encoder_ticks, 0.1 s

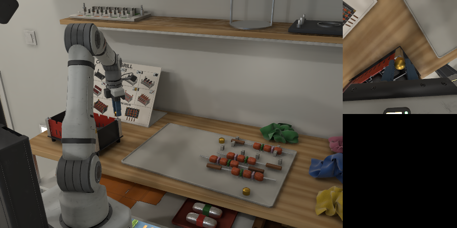R joints -34 23 100 0 57 58, 494 292 1010, 0 0 -100, -41 -91 0, 25. Torso joints 480. Base. Camera -457 -775 1638, 71 57 -42, 61 -79 -3
1661,2311,3184,2045,2696,2709,25,480,0,0,2048

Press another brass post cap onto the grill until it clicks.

1658,2314,3185,2046,2691,2711,13,480,0,0,2048
